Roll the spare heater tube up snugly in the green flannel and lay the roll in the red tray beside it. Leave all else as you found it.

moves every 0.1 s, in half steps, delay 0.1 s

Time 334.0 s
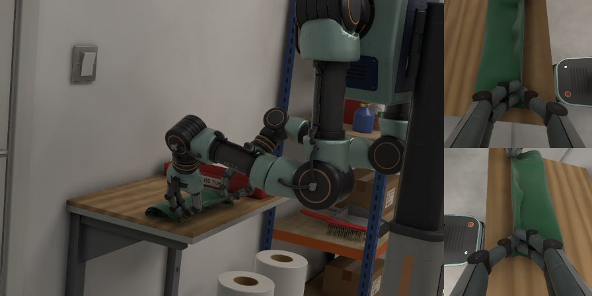C511 R516619711452579461416472547000t500493646i512503647m488505647e613578694 L490619663502585553584528453000t500507646i512496647m488496648e559577594

Rt500499498i500504498m500504499 Lt500501498i500497499m500497498
Rt500493499i500510499m500509500 Lt500508499i500491499m500491499
Rt500491500i500511500m500509501 Lt500509500i500490500m500490500
Rm500507501 Lt500508500i500491500m500491500
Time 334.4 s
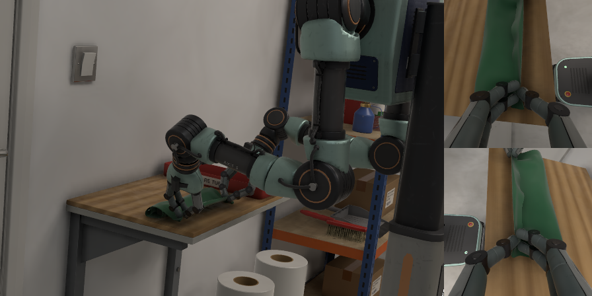C511 R516619711452579462416472547000t500491645i512507646m488508646e613578694 L491619663502585553584528453000t500508645i512493646m488493646e559577594

Ri500504500 Li500496500m500496500
Rt500499500i500501500 Lt500501500
R503498498t500498500i500502500m500503500 Lt500502500i500497500m500497500
R512498493 L510498496
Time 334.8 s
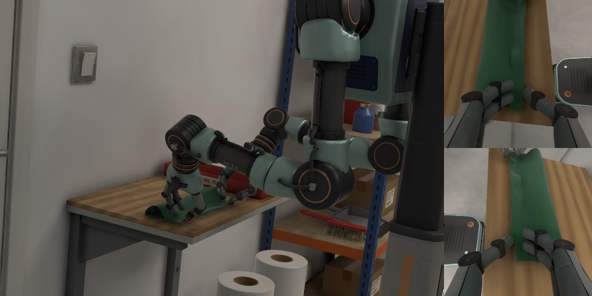C511 R516619711452579461416472547013t500484645i512514646m488515647e613578694 L490619663502585553584528453014t500516645i512486646m488486646e559577594

R524498485t500497500i500504500m500503500 L516498492i500498500
R533496482t500489500i500511500m500511500 L521498489
R535492485t500483500i500518500m500517500 L522498486
R531474500502500492500t500485500 L520498487
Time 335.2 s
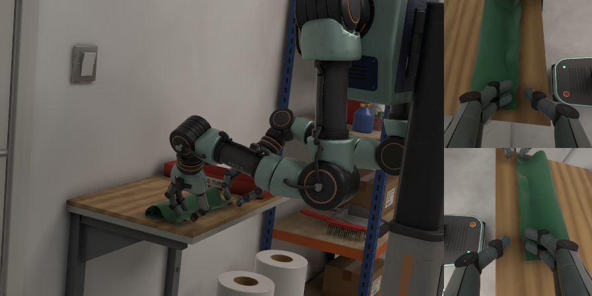C511 R521618709452579462416472547027t500477645i512521647m488521647e617577692 L493618662502585553584528453018t500518645i512483646m488483646e561577593

R523454519504502481500i500510500 L519496488t500504500i500496500m500497500
R512440538506506472500 L513490487497500499500m500496500
R505442549507508470500 L507482484493500497500t500504500
R492458559511514472500 L497470483488498496500
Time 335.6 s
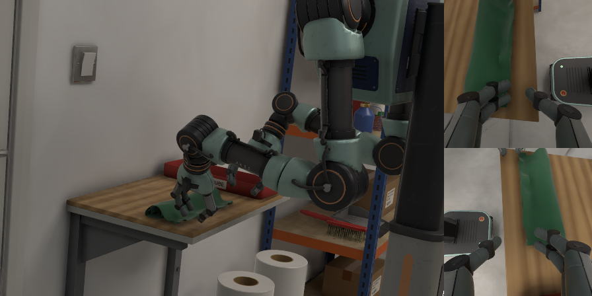C511 R525609713462586465415482549051t500465645i512534647m488533647e616577694 L497617659502585552584527453024t500521645i512480646m488480646e565576591

R480478567512522474500 L488462481485498495500
R472492569513524475500 L484454477482498494500
R470496573516524476500 L481450469480498494500
R469498571517524475500 L478458462479496497500
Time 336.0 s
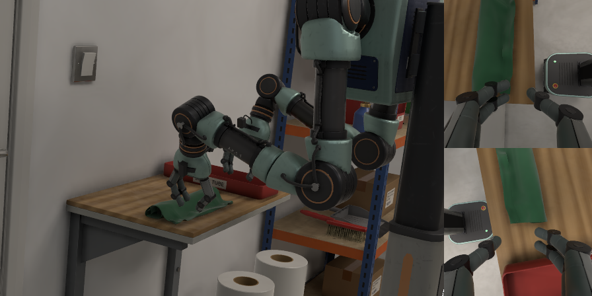C511 R521605728475594478420493560051t500465645i512534647m488534647e602578703 L494609655504590543586519452026t500522645i512479647m488479646e559577592

R468498574517526475500 L474466455480496503500
R468496574517526478500 L473474453483498506500
R472496572517526478500 L476480458486498508500
R474496564515522479500 L482486464490498506500
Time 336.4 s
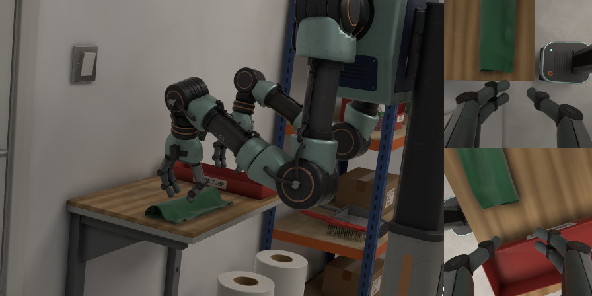C511 R515605744489599492432499573051t500465645i512534647m488534647e588574711 L488603646502595530586514452026t500522645i512479647m488479646e551578589

R477498554513518483500 L487490471492500505500
R487498532508510490500 L492494484495500503500
hold
hold
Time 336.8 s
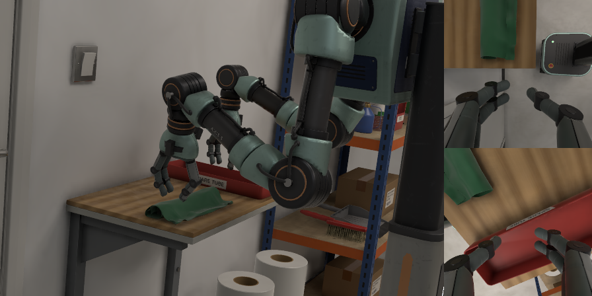C511 R511605754500600499440500580051t500465645i512534647m488534647e578570716 L485602641499597526586514452026t500522645i512479647m488479646e547577585

hold
B499500503
B495501513
B489502529
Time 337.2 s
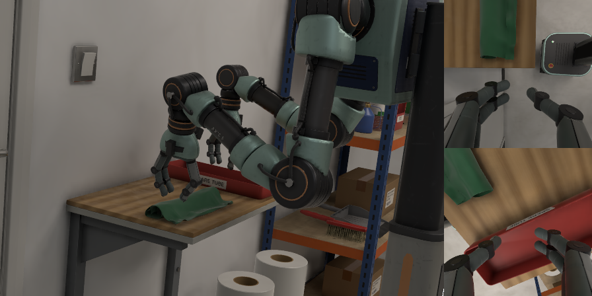C511 R510605753500600500440500580051t500465645i512534647m488534647e577570716 L486602640498597526587514452026t500522645i512479647m488479646e547577585

L502498496500500500500 B483502546
B478502558
B474503567
B472503572
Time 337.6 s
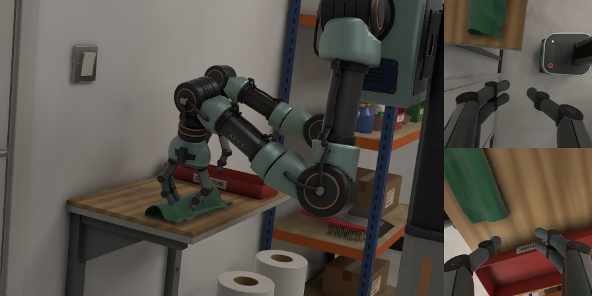C511 R501605736500600500429500570051t500465645i512534647m488534647e574570710 L493602620495597525593514465026t500522645i512479647m488479646e559577576

B472503572
R499500503500502500500 B473502570
B476502563
B481502552
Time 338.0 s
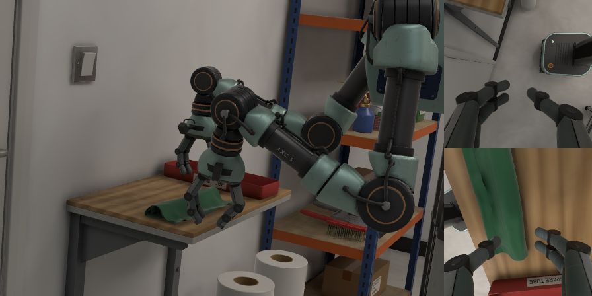C511 R494605708500600500417500555051t500465645i512534647m488534647e569570698 L509602594490597524598514484026t500522645i512479647m488479646e582577563

L502498502 B487502535
B493501519
hold
hold
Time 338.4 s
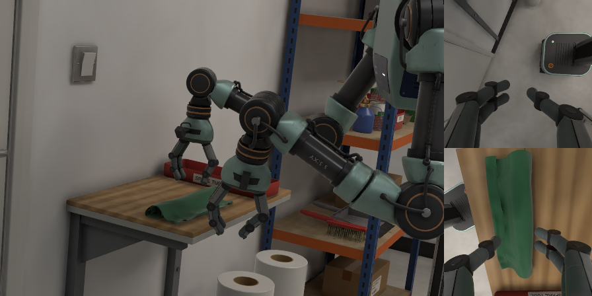C511 R492605696500600500412500548051t500465645i512534647m488534647e568570691 L517602583488597523599514493026t500522645i512479647m488479646e596577559

hold
hold
hold
hold
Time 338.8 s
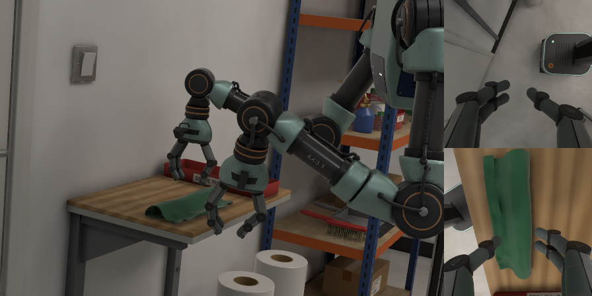C511 R491605697500600500412500548051t500465645i512534647m488534647e568570691 L516602584488597522599514493026t500522645i512479647m488479646e596577559

hold
hold
hold
hold
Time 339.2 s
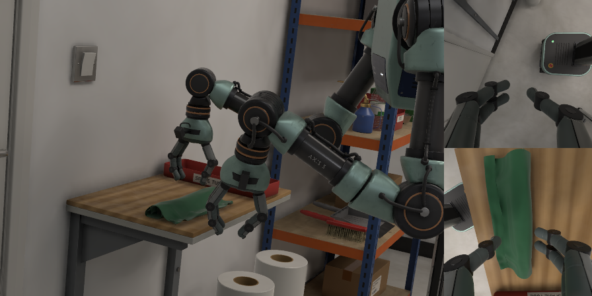C511 R492605697500600500412500548051t500465645i512534647m488534647e568570691 L517602584488597522599514493026t500522645i512479647m488479646e596577559

R504518502
R504536503
R504546503500502500500
R502544502
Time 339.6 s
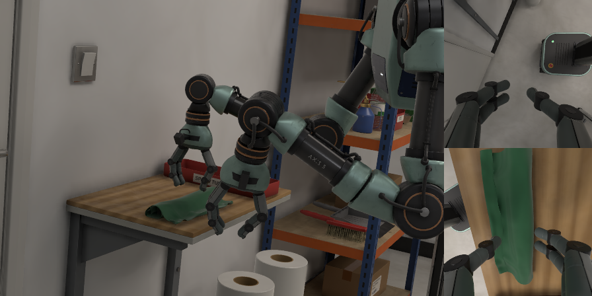C511 R492610697500600500412500548051t500465645i512534647m488534647e569570691 L517602584488597522599514493026t500522645i512479647m488479646e596577559

R502542502
R502534502
R504532500
R504530500
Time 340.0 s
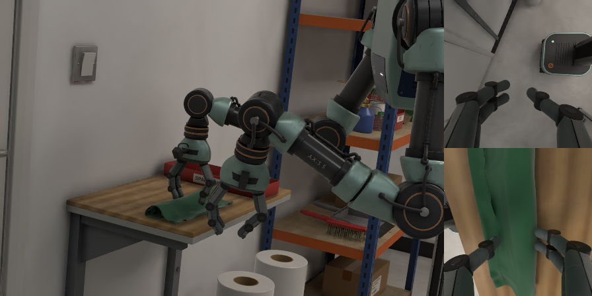C511 R492619697500600500413500549051t500465645i512534647m488534647e571571692 L517602584488597522599514493026t500522645i512479647m488479646e596577559

R502520500
hold
R502502500
Rt500504500i500496500m500496500
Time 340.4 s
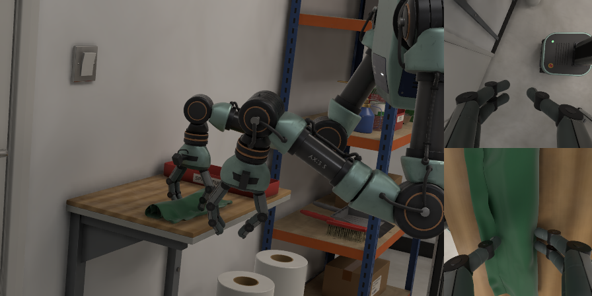C511 R492622697500600500413500549051t500465645i512534647m488534647e571571692 L517602584488597522599514493026t500522645i512479647m488479646e596577559

Rt500505500i500495500m500495500
hold
Rt500505500i500495500m500495500
Rt500505500i500495500m500495500
Ri500495500m500495500
